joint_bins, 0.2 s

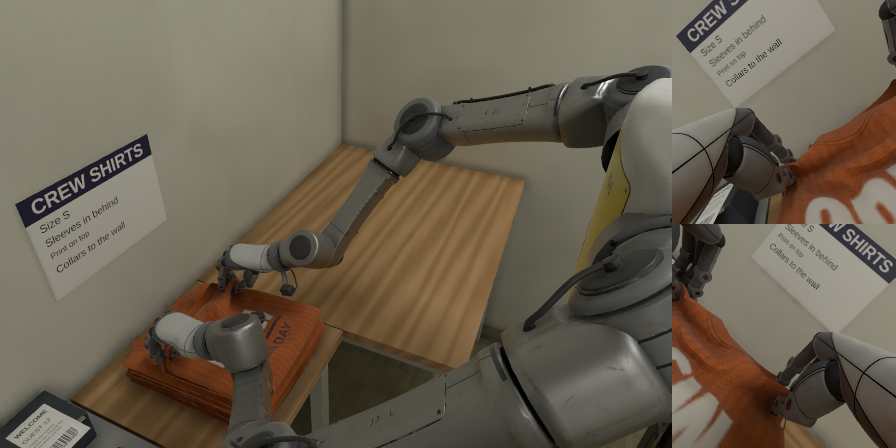R joints 68 29 -115 67 -18 -42 130, 787 -68 101, 47 2 -88, 85 26 46, 6, tips 16 37 135, 25 60 137, 1 59 137, -11 51 129. L joints 46 31 -77 71 -20 -50 106, 779 135 102, 47 1 -88, -88 -4 -47, 0, tips 17 -44 134, 26 -59 137, 3 -56 136, -11 -51 131. Torso joints 855. Base. Camera 190 588 854, 37 -74 -56, -90 -45 0

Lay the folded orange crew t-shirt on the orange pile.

131 128 127 128 142 138 122 0 128 128 128 128 128 128 128 128 128 128 128 128 133 129 124 130 148 129 119 0 128 128 128 128 128 128 128 128 128 128 128 128 129 128 128 128
